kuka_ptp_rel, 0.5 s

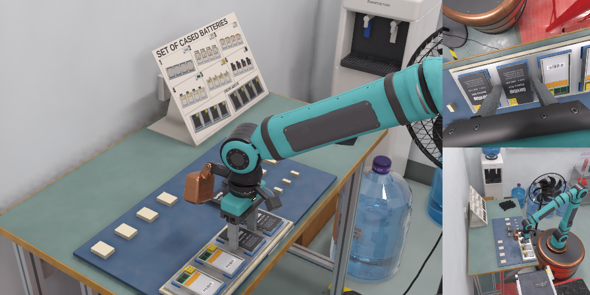R joints -11 -7 129 0 59 12, 511 87 48, 0 0 -100, 2 100 0, 63. Camera 34 904 863, 47 -71 -53, -84 -55 0

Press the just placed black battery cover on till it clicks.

PTP_REL {A1 -0.01, A2 -0.22, A3 -0.37, A4 0.02, A5 0.55, A6 0.00}
